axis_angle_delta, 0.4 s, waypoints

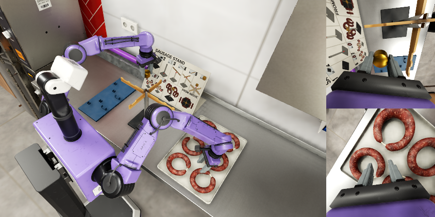R 464 -377 72, -25 18 -95, 57 82 0, 43. L 573 148 293, 0 0 -100, -99 15 0, 41. Base. Camera -76 -586 1104, 49 45 -75, 70 -71 4

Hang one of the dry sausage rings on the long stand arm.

right position: 0.0 0.0 0.0
left position: -6.7 -7.6 3.5; rotation: 0.00 0.01 1.00 9.2; gripper: 3.1
base: 0.0 0.0 0.0
